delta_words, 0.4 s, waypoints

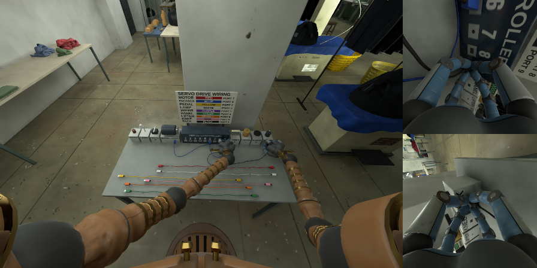R 547 921 666, -2 54 84, -76 54 -37, 13, tips 0 -15 174, 17 -7 175, -4 18 175, -13 0 174. L 193 920 672, 8 54 84, -73 -54 42, 14, tips 0 17 178, 17 7 177, -4 -18 178, -15 0 177. Base. Head 0 50. Camera 973, 0 77 64, 100 0 0

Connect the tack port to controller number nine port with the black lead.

R up 9 near 26 tipaway 0 open 30t500480506i513507503m504512503r483500505 L up 8 near 25 tipaway 0 open 21t500513502i515491502m504488501r487500503
